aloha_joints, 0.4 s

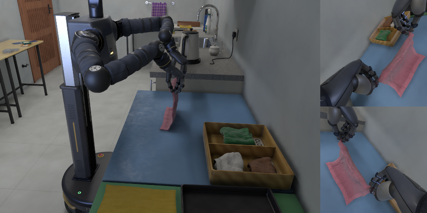R joints 69 63 -65 126 67 -74 37, 472 -203 213, -7 -3 -100, 91 41 -7, 0, tips 15 43 123, 22 58 126, 4 58 126, -12 52 121, -27 54 110. L joints 95 30 -95 118 62 -73 71, 475 18 210, -6 3 -100, -92 38 7, 0, tips 18 -42 123, 22 -58 126, 4 -53 124, -13 -51 121, -28 -53 110. Torso joints 690. Base. Camera 558 -1333 670, -11 89 -43, 99 14 2
[1.661, 0.530, -1.665, 2.063, 1.075, -1.269, 1.238, 0.00, 0.018, -0.042, 0.123, 0.022, -0.058, 0.126, 0.004, -0.053, 0.124, -0.013, -0.051, 0.121, -0.028, -0.053, 0.110, 1.201, 1.097, -1.127, 2.197, 1.163, -1.289, 0.646, 0.00, 0.015, 0.043, 0.123, 0.022, 0.058, 0.126, 0.004, 0.058, 0.126, -0.012, 0.052, 0.121, -0.027, 0.054, 0.110, 0.690, 0.000, 0.000, 0.000]

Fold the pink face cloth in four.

[1.649, 0.530, -1.671, 2.050, 1.053, -1.255, 1.232, 0.00, 0.017, -0.057, 0.116, 0.021, -0.045, 0.121, 0.004, -0.050, 0.123, -0.013, -0.051, 0.121, -0.028, -0.053, 0.110, 1.189, 1.087, -1.135, 2.179, 1.138, -1.273, 0.639, 0.00, 0.018, 0.060, 0.115, 0.021, 0.046, 0.121, 0.004, 0.052, 0.123, -0.012, 0.052, 0.122, -0.027, 0.054, 0.110, 0.690, 0.000, 0.000, 0.001]
